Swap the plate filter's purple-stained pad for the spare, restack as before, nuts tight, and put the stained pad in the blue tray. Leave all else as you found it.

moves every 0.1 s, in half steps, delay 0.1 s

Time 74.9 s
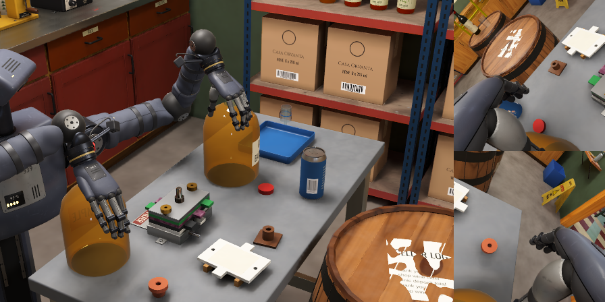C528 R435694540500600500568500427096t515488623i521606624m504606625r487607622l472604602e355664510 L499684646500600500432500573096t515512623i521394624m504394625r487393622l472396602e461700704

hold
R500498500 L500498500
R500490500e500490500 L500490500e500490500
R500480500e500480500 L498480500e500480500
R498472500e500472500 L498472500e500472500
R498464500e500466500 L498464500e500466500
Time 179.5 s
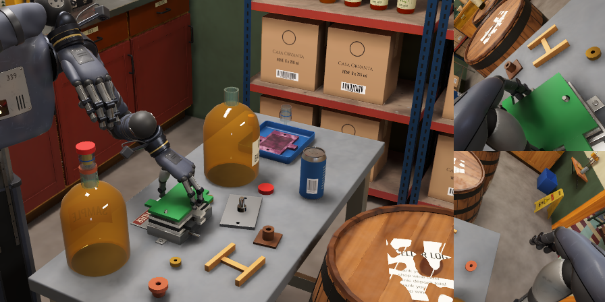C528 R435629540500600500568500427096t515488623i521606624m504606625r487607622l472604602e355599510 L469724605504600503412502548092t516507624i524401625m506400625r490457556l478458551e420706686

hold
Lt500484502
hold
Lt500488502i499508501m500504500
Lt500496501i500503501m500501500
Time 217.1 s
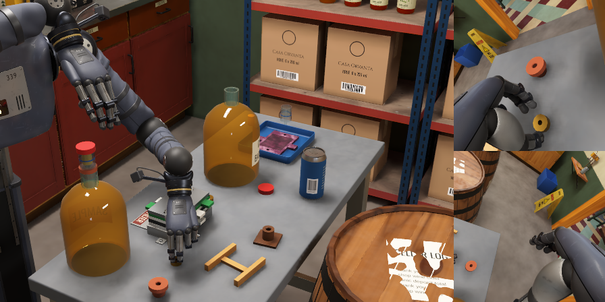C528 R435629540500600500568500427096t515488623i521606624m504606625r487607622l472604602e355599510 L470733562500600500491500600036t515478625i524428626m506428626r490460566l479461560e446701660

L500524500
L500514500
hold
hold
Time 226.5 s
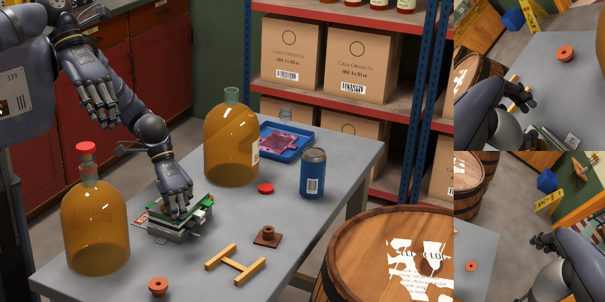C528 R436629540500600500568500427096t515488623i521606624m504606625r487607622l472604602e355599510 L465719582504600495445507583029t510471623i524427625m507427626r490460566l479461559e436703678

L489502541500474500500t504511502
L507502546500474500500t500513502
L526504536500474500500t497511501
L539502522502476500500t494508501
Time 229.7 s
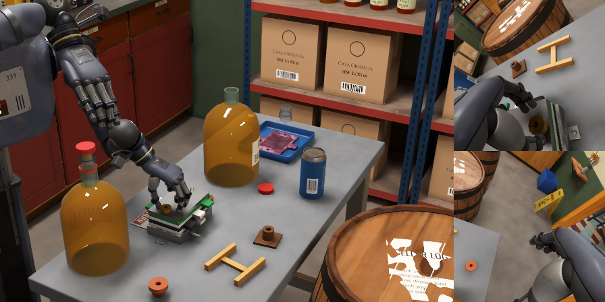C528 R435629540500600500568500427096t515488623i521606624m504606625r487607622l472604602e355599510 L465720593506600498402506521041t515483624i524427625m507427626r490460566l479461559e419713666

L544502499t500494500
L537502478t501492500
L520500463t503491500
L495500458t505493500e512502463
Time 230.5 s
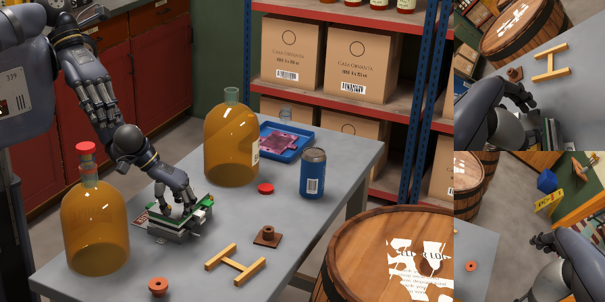C528 R436629539500600500568500427096t515488623i521606624m504606625r487607622l472604602e355599510 L466720586506600498402506521030t518473624i524427625m507427626r490460566l479461559e422713660

L477500542503500512500t499505500
L492500533503500510500t497503500
hold
L500500500
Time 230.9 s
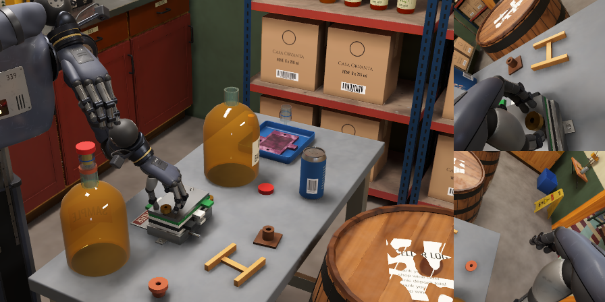C528 R435629540500600500568500427096t515488623i521606624m504606625r487607622l472604602e355599510 L462720592501600500402501521036t517478624i524427625m507427626r490460566l479461559e419714664

hold
hold
hold
Lt500493500i499508500m500506499
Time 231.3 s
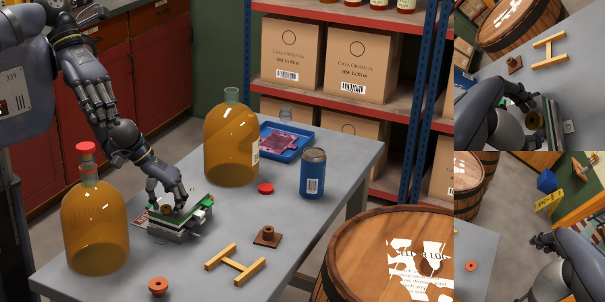C528 R435629540500600500568500427096t515488623i521606624m504606625r487607622l472604602e355599510 L462720592500600500402500521037t515479624i524427625m507427626r490460566l479461559e419714664

Lt500489500i499511500
Lt500491501i500505500m500506500
Lt500503500i500504500m500505500
Li500501500m500505500
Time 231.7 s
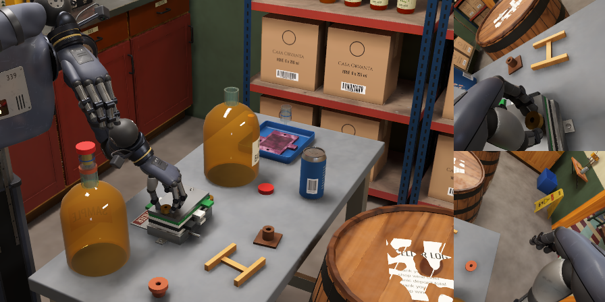C528 R435629540500600500568500427096t515488623i521606624m504606625r487607622l472604602e355599510 L461720592500600500402500521024t515473625i524435626m507434625r490460566l479461559e419714664

Lt501490498i499505499m499503499
Lt503472492i498512496m499510496r500500497l500500498
Lt504461484i497518493m499515492
L500500500500508500500t504461483i497519493m499516492r500500497l501500497
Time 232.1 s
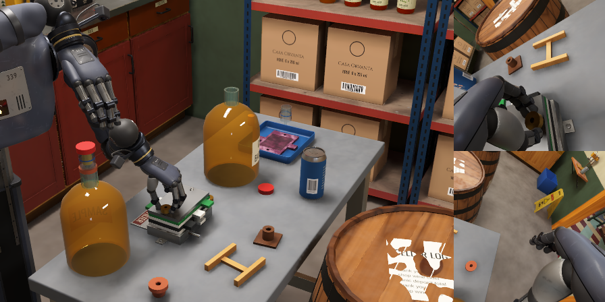C528 R435629540500600500568500427096t515488623i521606624m504606625r487607622l472604602e355599510 L461720592500600500402500521021t515472624i523437625m506437625r490460565l479461558e419714664

L500500500500522500500i497520492r500500497
L502500500500550500500i498520492l501499498
L502502500500580500500t504465484i498519492m500515493r500500497l500500498
L502500500500600500500t503467486i498517494m501513494l500500498
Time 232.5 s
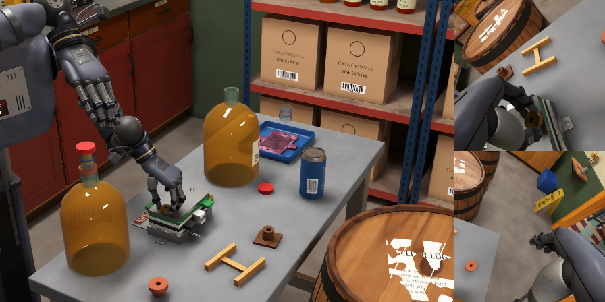C528 R435629540500600500568500427096t515488623i521606624m504606625r487607622l472604602e355599510 L461720591500600500411500546019t515471624i523437625m505437624r490460561l479460555e421712669

L500502500500608500500t503470488i498515495m501511495r500499497l500500498
L500502500500610502500t502472489i499515495m501511495r500499497l500499498
L500502500498610502500t502474490i499514495m500510495l500499498
L500502500498608502500t503476492i498513496m500510496r500499498
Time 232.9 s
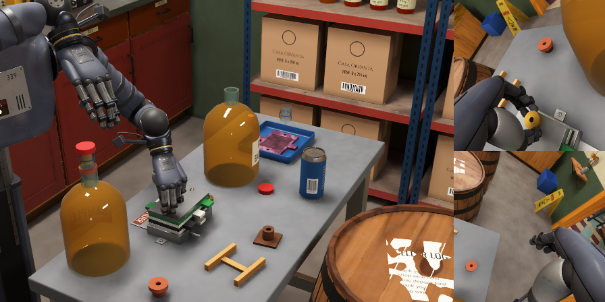C528 R436629540500600500568500427096t515488623i521606624m504606625r487607622l472604602e355599510 L461720592501600501470499595020t514471624i524437625m506436625r490459558l478460553e436698687

L500502500500608502500t503477492i497512496l500499499e572444494
L502500500500608502500t504476492r500499499l500499499
L502500500500608502500r500498499e551486443
L502502502498608500500t504473490i498514495m499512495
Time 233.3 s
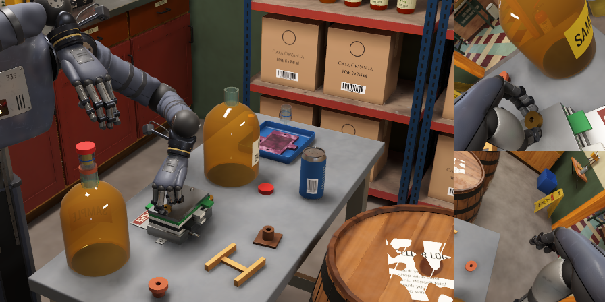C528 R435629540500600500568500427096t515488623i521606624m504606625r487607622l472604602e355599510 L461720591500600500546499589020t515471624i524436625m507436625r490458556l478458551e452686687

L500500502500610500500t503471489i498516494m499513495
L500500500500586500500t503470488i497517494m499513494
L500500500500542500500t504469487i497517494m499514494
L500500502500512500500
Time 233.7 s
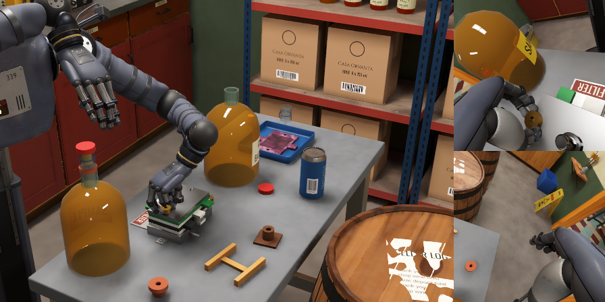C528 R436629539500600500568500427096t515488623i521606624m504606625r487607622l472604602e355599510 L461720591500600499592500540020t515471624i524436625m506436624r490457556l478458551e460685672

Lt503468486i497518493m500514494
L500500500
Lt502483495i499510497m500508497
Lt501500500i501500500m499500500
Lt500501500i500498500m499499500
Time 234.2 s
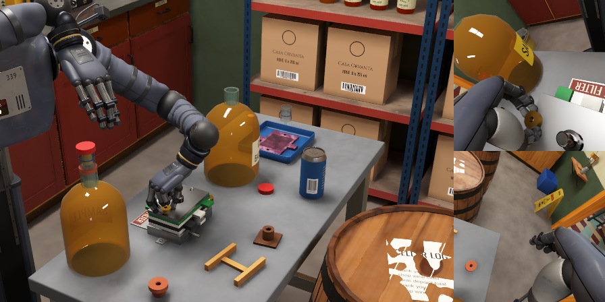C528 R435629540500600500568500427096t515488623i521606624m504606625r487607622l472604602e355599510 L461720591500600500592500538020t515471624i524436625m506436625r490457556l478458551e461685670

Lt500502500i500497500m500497500
Lt500503500i500497500m500497500
Lt500506500i500494500m500493500r500501502l500501501
Lm500495500r500503503l501503503
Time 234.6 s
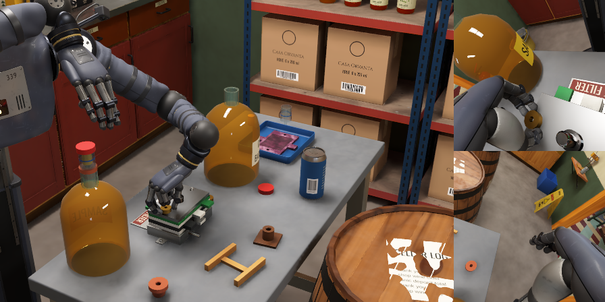C528 R435629540500600500568500427096t515488623i521606624m504606625r487607622l472604602e355599510 L462720591500600500592500538028t514474624i524432626m505432625r490457556l478458551e461685670

Lm501497500r500502506l500501504
Lr500501504l500501503
Ll500499504
L500500500500492500500r500500502l501501504
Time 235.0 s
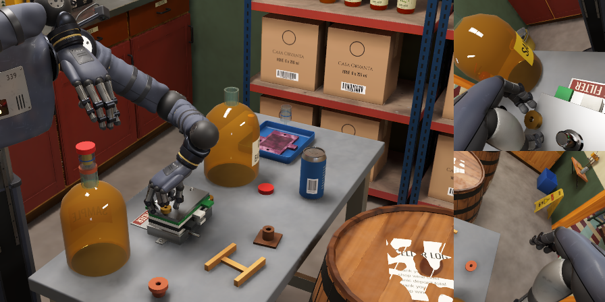C528 R435629540500600500568500427096t515488623i521606624m504606625r487607622l472604602e355599510 L462720591500600500592500539036t514479624i524428626m506428625r490460561l478460555e461685670

L500500500500476500500l501501504
L500500500500450500500r500500502
L500500500500420500500r500500502
L498500502500400500500r500500502e461502579
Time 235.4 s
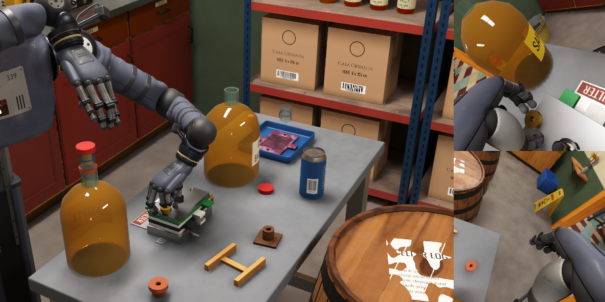C528 R436629540500600500568500427096t515488623i521606624m504606625r487607622l472604602e355599510 L462720591500600500579500561036t514479624i524428626m506428625r490460564l479461559e459685675

L498498502500394500500r500500502
L498498500498394498500e450512559
L498500498498394498500
L498500496500394500500e435550512
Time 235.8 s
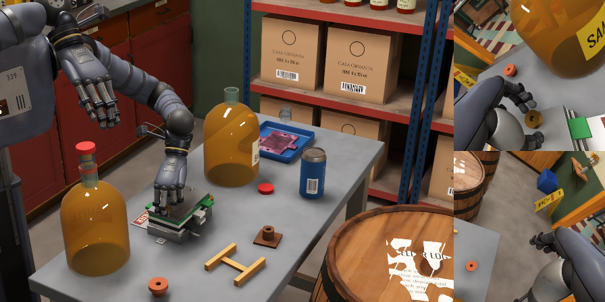C528 R435629540500600500568500427096t515488623i521606624m504606625r487607622l472604602e355599510 L462720592501600500514500599036t514479624i524428626m506428625r490460566l479461560e450686689

L500500498500394500500
L500500498500394500500
L500500498500392500500e423584429
L500498498500416498500
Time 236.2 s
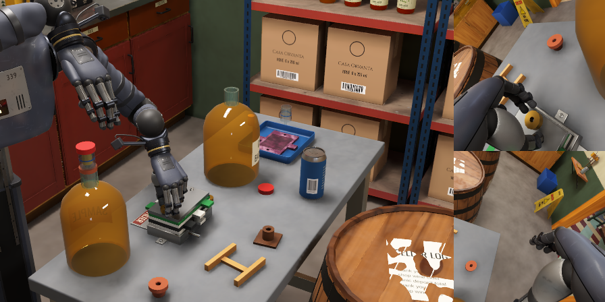C528 R435629540500600500568500427096t515488623i521606624m504606625r487607622l472604602e355599510 L462720592500600499440500580036t514479624i524428626m506428625r490460566l479461560e436698688

L498498498502458498500
L498500500502488500500
L500502500
hold
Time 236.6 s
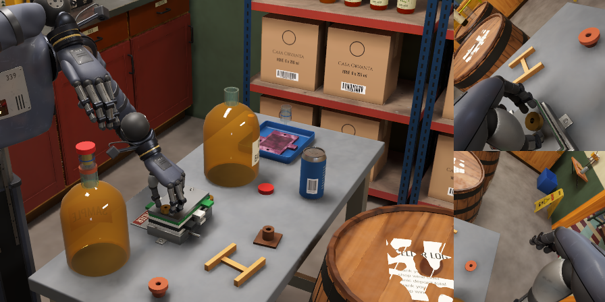C528 R435629540500600500568500427096t515488623i521606624m504606625r487607622l472604602e355599510 L462720591501600499420501560036t514479624i524428626m506428625r490460566l479461560e428706678

hold
hold
L498500498
hold
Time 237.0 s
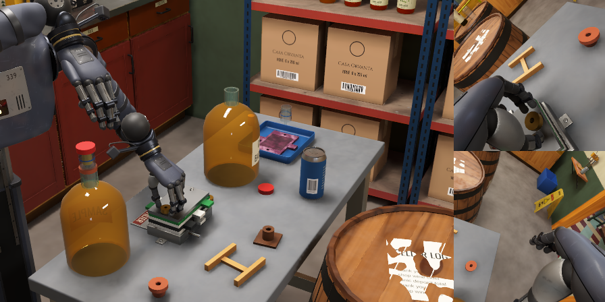C528 R435629540500600500568500427096t515488623i521606624m504606625r487607622l472604602e355599510 L462720591500600499420501560036t514479624i524428626m506428625r490460566l479461560e428706678

hold
hold
Lt501492500i500509500m500508500
L498500500t501496500i499503500m500501500
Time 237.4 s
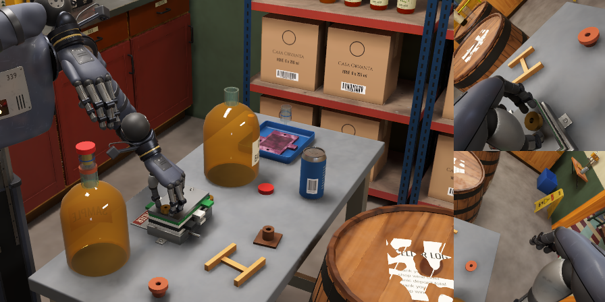C528 R436629540500600500568500427096t515488623i521606624m504606625r487607622l472604602e355599510 L461720591500600499420501560036t514479624i524428626m506428625r490460566l479461560e428706678

Lt502483496i499509498m500507498r500500498l500499498
Lt500501500i500505500m500504500r499500500l500499500
Lm500503501r500500501l500500501
Lt501491498i499503499m500502499r500500501l501500500
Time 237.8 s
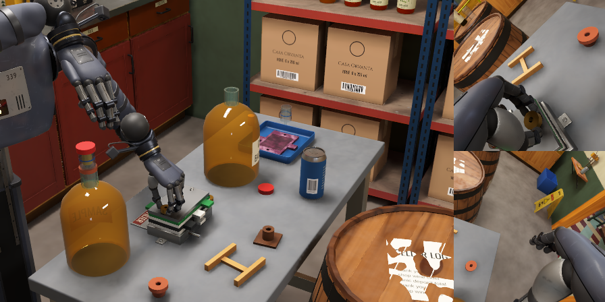C528 R435629540500600500568500427096t515488623i521606624m504606625r487607622l472604602e355599510 L461720591500600499420501560024t515473624i524435626m506434625r490460565l479460559e428706678

Lt502474491i498510495m499510495r500500497l500500498
Lt504461483i497517493m499516492l501500497
L500500500500508500500t505462482i498518493m499516493r500500497
L502498500500524500500t505462482i498520492m500517492r500500497l501499498
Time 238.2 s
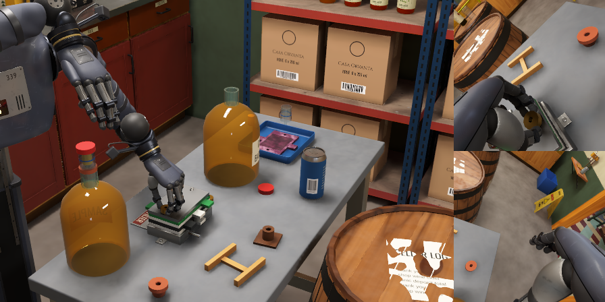C528 R435629540500600500568500427096t515488623i521606624m504606625r487607622l472604602e355599510 L461720591500600499420500560020t515470623i523436624m505435624r490460563l479461557e428706678

L502500500500550500500m500518492l500500498
L502500498500580500500r500500497l500500498
L500500498500598500500i495518493r500500497l500500498
L500500500500604500500e579418539
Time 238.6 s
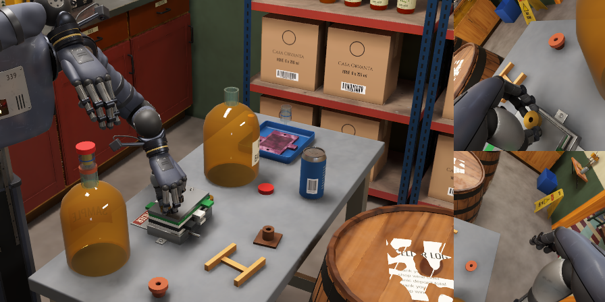C528 R435629540500600500568500427096t515488623i521606624m504606625r487607622l472604602e355599510 L461720591500600500454500589019t515471624i525438624m505436624r490460560l479460555e435699686

L502500500500606502500m500516493r500499498l500499498e573430514
L502500500500608502500t504463483r500499498l500499498
L502500500498608500500e556472460
L502500500498606500500
